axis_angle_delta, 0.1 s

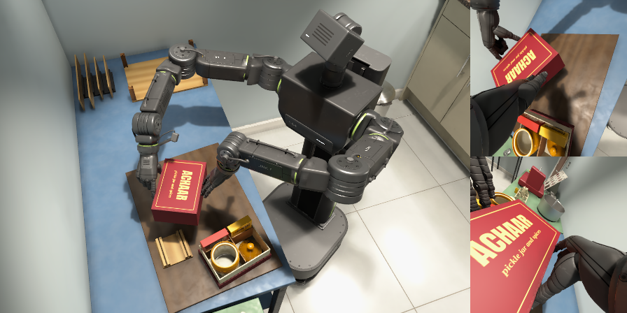R 593 -236 184, -4 5 -100, 80 60 0, 60, tips 12 -11 103, 13 88 104, 5 37 63, -8 34 56, -18 32 50. L 448 -57 204, -26 34 -90, -55 72 43, 23, tips 47 -87 63, 22 -121 81, 3 -126 90, -15 -122 82, -34 -103 72. Base. Camera 896 378 1163, -45 -41 -79, -68 73 0

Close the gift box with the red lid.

right position: -1.5 4.9 0.0; rotation: 0.03 -0.03 -1.00 12.0; gripper: 6.2; thumb: 0.5 -0.1 0.0; index: 0.3 0.1 0.0; middle: 0.0 0.0 0.0; ring: 0.0 0.0 0.0; little: 0.1 0.0 0.0
left position: 2.9 7.0 0.3; rotation: -0.04 -0.04 -1.00 12.5; gripper: 2.9; thumb: 0.0 0.0 0.0; index: 0.1 0.0 0.0; middle: 0.1 -1.2 -1.8; ring: 0.0 -0.1 -0.2
base: 0.0 0.0 0.0
